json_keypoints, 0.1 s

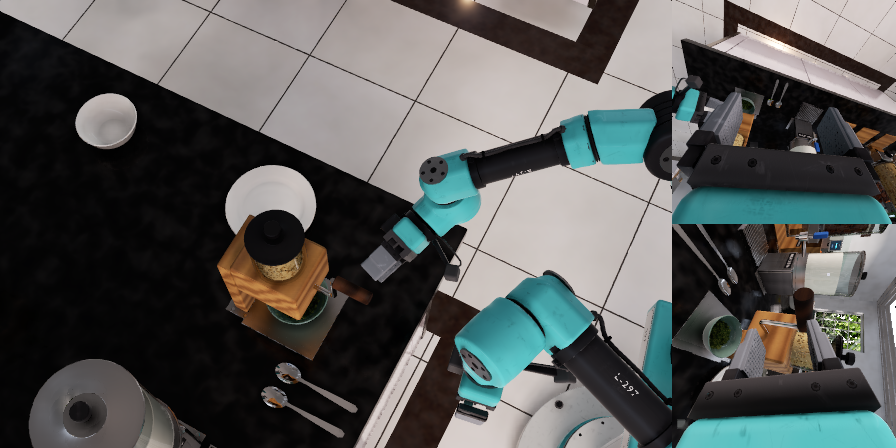R 706 3 280, 50 80 -32, 6 33 94, 53. L 493 195 490, 0 0 -100, 0 100 0, 94. Camera 554 505 1648, 16 -38 -91, -95 -32 -4
{"right": {"points": [645.3, -93.7, 317.7, 703.2, -9.2, 245.3, 707.8, 15.0, 314.1]}, "left": {"points": [493.4, 194.8, 610.1, 493.3, 251.8, 490.1, 493.3, 137.8, 490.1]}}

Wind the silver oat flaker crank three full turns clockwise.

{"right": {"points": [632.9, -80.1, 327.8, 690.8, 9.7, 262.0, 694.5, 29.1, 332.5]}, "left": {"points": [493.3, 194.7, 610.1, 493.4, 251.7, 490.1, 493.4, 137.7, 490.1]}}
